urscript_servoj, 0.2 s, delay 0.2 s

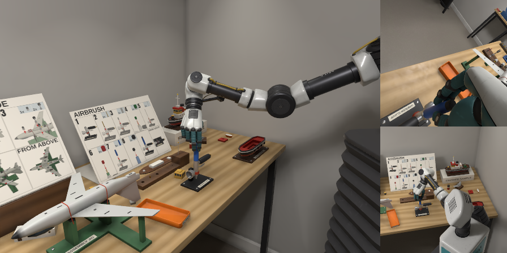R joints 54 20 52 51 -106 -84, 570 -311 155, 0 0 -100, 13 99 0, 9, tips 16 33 124, 24 55 125, 7 58 125, -10 43 56, -22 41 51. Torso joints 399. Base. Camera 641 625 538, -5 -95 -31, -100 5 0
servoj([0.9395, 0.3476, 0.9115, 0.8890, -1.8543, -1.4649])
rq_move(232)
set_thumb([0.016, 0.033, 0.124])
set_index([0.024, 0.055, 0.125])
set_middle([0.007, 0.058, 0.125])
set_ring([-0.010, 0.043, 0.056])
set_little([-0.022, 0.041, 0.051])
set_torso([0.399])
set_base([0.000, 0.000, 0.0000])

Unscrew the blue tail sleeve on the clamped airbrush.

servoj([1.1025, 0.3115, 0.6102, 0.7819, -1.8826, -1.7510])
rq_move(255)
set_thumb([0.014, 0.047, 0.119])
set_index([0.022, 0.047, 0.122])
set_middle([0.006, 0.051, 0.122])
set_ring([-0.010, 0.044, 0.055])
set_little([-0.021, 0.041, 0.052])
set_base([0.000, 0.000, 0.0004])
